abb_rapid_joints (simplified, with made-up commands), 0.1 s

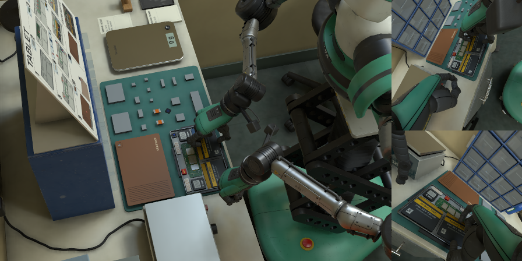R joints 44 24 -72 115 7 -88 69, 413 25 22, 0 0 -100, 100 9 0, 28, tips 16 17 107, 17 76 108, 6 45 63, -10 43 56, -22 42 51. L joints 54 78 -64 133 63 -67 28, 361 226 73, -28 16 -95, -83 45 32, 0, tips 32 -78 94, 29 -110 121, 5 -41 64, -10 -38 59, -22 -37 55. Torso joints 228. Base. Camera 604 914 1370, -10 -57 -82, -99 15 1
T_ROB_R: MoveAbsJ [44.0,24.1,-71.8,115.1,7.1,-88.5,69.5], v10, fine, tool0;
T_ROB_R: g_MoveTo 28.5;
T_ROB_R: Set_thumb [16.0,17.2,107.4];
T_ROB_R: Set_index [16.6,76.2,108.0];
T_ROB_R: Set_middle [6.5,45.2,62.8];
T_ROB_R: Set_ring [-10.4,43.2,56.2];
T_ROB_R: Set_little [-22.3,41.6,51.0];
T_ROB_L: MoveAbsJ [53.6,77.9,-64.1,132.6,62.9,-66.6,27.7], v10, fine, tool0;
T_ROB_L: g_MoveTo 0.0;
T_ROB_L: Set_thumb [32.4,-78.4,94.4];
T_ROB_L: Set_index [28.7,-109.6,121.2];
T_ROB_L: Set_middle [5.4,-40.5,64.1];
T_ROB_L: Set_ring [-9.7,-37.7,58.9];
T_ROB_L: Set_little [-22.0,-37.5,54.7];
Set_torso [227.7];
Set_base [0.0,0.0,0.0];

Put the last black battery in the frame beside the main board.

T_ROB_R: MoveAbsJ [43.7,24.1,-72.0,114.6,6.8,-87.8,69.6], v20, fine, tool0;
T_ROB_R: g_MoveTo 13.4;
T_ROB_R: Set_thumb [16.1,24.3,105.9];
T_ROB_R: Set_index [17.5,68.8,105.8];
T_ROB_R: Set_middle [6.5,45.2,62.7];
T_ROB_R: Set_ring [-10.6,42.5,56.7];
T_ROB_R: Set_little [-21.8,41.5,51.4];
T_ROB_L: Set_index [28.7,-108.9,121.6];
T_ROB_L: Set_middle [5.4,-40.7,63.8];
T_ROB_L: Set_ring [-10.2,-37.1,59.0];
T_ROB_L: Set_little [-21.2,-37.1,54.8];
